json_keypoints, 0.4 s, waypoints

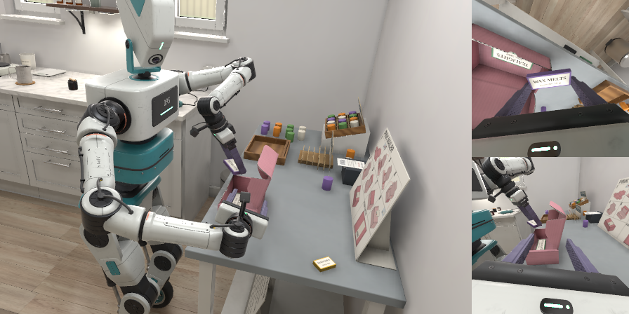R 489 -180 1006, -5 98 -17, 97 1 -23, 84. L 384 93 982, 37 28 -89, -61 80 0, 104. Base. Camera 623 -1055 1554, -19 89 -42, 97 24 7
{"right": {"points": [495.6, -298.0, 1026.8, 438.6, -180.6, 1018.2, 539.6, -179.1, 994.7]}, "left": {"points": [339.8, 59.8, 1088.0, 346.1, 142.7, 981.6, 421.1, 44.1, 981.4]}, "base": [0.0, 0.0, 0.000]}

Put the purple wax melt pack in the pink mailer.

{"right": {"points": [495.5, -298.0, 1026.8, 438.5, -180.7, 1018.3, 539.6, -179.2, 994.8]}, "left": {"points": [365.9, 1.1, 1078.8, 406.5, 68.2, 971.5, 432.3, -42.7, 972.4]}, "base": [-0.1, -0.1, 0.000]}
